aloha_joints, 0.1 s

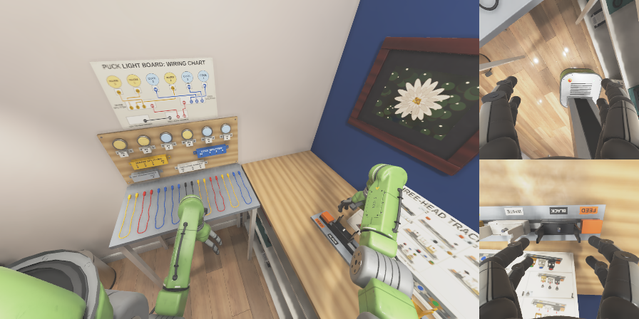R joints 19 31 32 50 119 148 66, 600 -382 155, 0 -1 -100, 83 56 -1, 92, tips 18 -54 146, 18 54 147, -18 54 147, -18 -53 147. L joints 8 -31 57 89 66 -155 147, 390 243 78, 0 0 -100, 0 -100 0, 126, tips 18 74 147, 18 -74 147, -18 -74 147, -18 74 147. Torso joints 764. Base. Camera 118 18 783, 77 17 -62, 22 -98 0
[0.147, -0.539, 0.995, 1.562, 1.151, -2.705, 2.572, 1.00, 0.018, 0.074, 0.147, 0.018, -0.074, 0.147, -0.018, -0.074, 0.147, -0.018, 0.074, 0.147, 0.339, 0.550, 0.554, 0.866, 2.080, 2.587, 1.152, 0.73, 0.018, -0.054, 0.146, 0.018, 0.054, 0.147, -0.018, 0.054, 0.147, -0.018, -0.053, 0.147, 0.764, 0.000, 0.000, 0.000]

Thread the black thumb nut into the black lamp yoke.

[0.146, -0.538, 0.995, 1.561, 1.151, -2.705, 2.573, 1.00, 0.018, 0.074, 0.147, 0.018, -0.074, 0.147, -0.018, -0.074, 0.147, -0.018, 0.074, 0.147, 0.339, 0.554, 0.568, 0.852, 2.064, 2.605, 1.137, 0.73, 0.018, -0.055, 0.146, 0.018, 0.055, 0.147, -0.018, 0.054, 0.146, -0.018, -0.054, 0.146, 0.764, 0.000, 0.000, 0.000]
